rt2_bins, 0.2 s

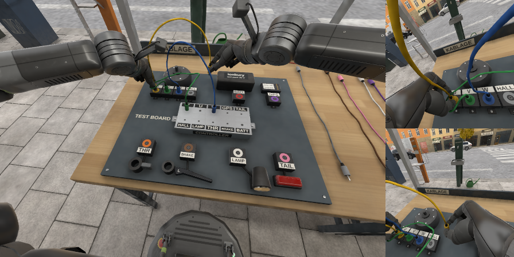R 599 9 131, 4 67 -75, 100 -5 0, 1, tips 14 36 125, 16 58 127, 7 45 66, -10 42 58, -22 41 53. L 572 214 62, 12 -18 -98, -92 -39 -4, 0, tips 14 -36 124, 17 -57 126, 6 -44 66, -10 -40 59, -21 -40 53. Base. Camera 147 10 418, 57 9 -82, 12 -99 -2

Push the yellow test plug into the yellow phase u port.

0 129 128 128 128 128 128 255 128 128 128 128 128 128 128 128 128 128 128 128 128 128 128 128 128 127 128 128 128 255 128 128 128 128 128 128 128 128 127 128 128 128 128 128 127 128 128 128
